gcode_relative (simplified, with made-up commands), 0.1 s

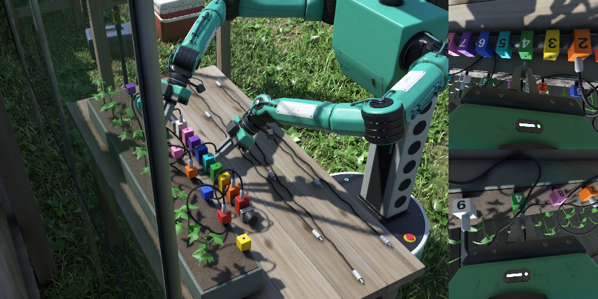R 827 -116 172, 59 29 -75, -29 95 15, 11. L 709 48 108, 67 -21 -71, 29 96 0, 11. Base. Camera 1281 1196 1123, -36 -70 -61, -88 47 -1

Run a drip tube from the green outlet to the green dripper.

T1 G91 G1 X0.0 Y0.0 Z0.0 A0.2 B-0.1 C-0.2 S0.3
T2 G91 G1 X0.0 Y0.0 Z0.0 A0.0 B0.0 C0.0 S0.1
